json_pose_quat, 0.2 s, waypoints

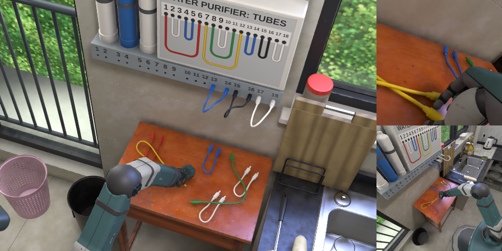R 639 -77 16, 6 19 -98, 90 -43 -3, 12, tips 15 28 124, 16 66 125, 6 43 74. Base. Camera -333 -455 1649, 59 22 -78, 40 -91 4
{"arm": {"position": [0.639, -0.077, 0.016], "rotation": [0.065, -0.842, -0.530, -0.078], "gripper": 0.012, "thumb": [0.015, 0.028, 0.124], "index": [0.016, 0.066, 0.125], "middle": [0.006, 0.043, 0.074]}, "base": [0.000, 0.000, 0.000]}

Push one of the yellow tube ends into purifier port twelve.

{"arm": {"position": [0.640, -0.077, 0.014], "rotation": [0.065, -0.841, -0.531, -0.078], "gripper": 0.011, "index": [0.015, 0.066, 0.125], "middle": [0.006, 0.043, 0.075]}}
